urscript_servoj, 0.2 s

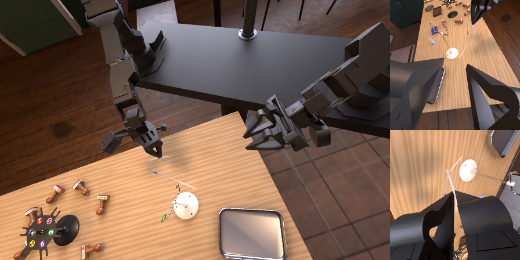R joints 37 27 73 -1 53 70, 522 -125 967, 37 27 -89, 45 78 43, 3. L joints 37 0 103 24 26 119, 444 130 1074, 52 -62 -59, -85 -30 -43, 37. Camera 615 123 1495, -35 -28 -90, -33 93 -16
servoj([0.6452, 0.4663, 1.2822, -0.0114, 0.9174, 1.2143]) # right
rq_move(244) # right
servoj([0.6540, -0.0047, 1.7982, 0.4168, 0.4552, 2.0694]) # left
rq_move(112) # left

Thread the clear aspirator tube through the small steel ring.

servoj([0.6276, 0.4500, 1.2822, 0.0453, 0.8644, 1.4614]) # right
rq_move(255) # right
servoj([0.6255, 0.1630, 1.6233, 0.4423, 0.4801, 1.9082]) # left
rq_move(135) # left
